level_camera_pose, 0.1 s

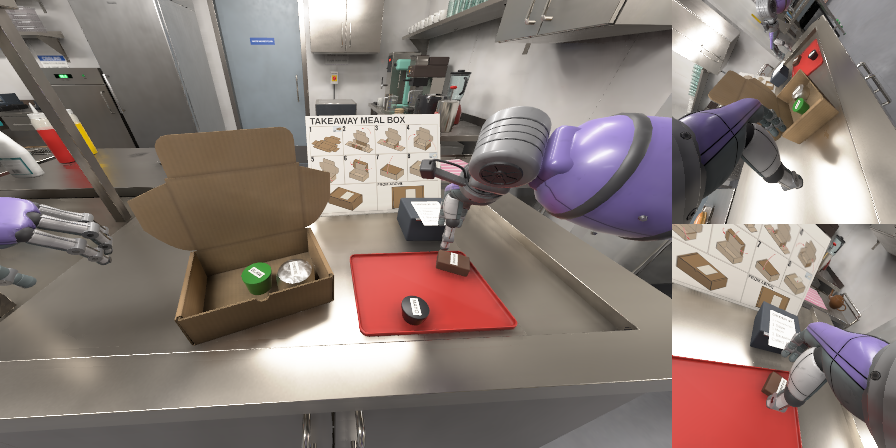R 223 270 370, -1 100 0, 36 0 93, 66, tips 15 6 125, 21 87 126, 4 88 126, -13 88 122. L -378 224 222, 2 94 33, -90 16 -40, 75, tips 15 -2 125, 21 -92 126, 4 -92 126, -12 -92 122. Base. Head -14 34. Camera 1274, 0 56 83, 100 0 0
R556568342499600500536500593066t500500500i500500500m500500500r500500500 L406556306502594533410516460075t500500500i500500500m500500500r500500500 B500500500 E500500

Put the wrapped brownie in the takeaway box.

R567568344500600500541500591066m500499500
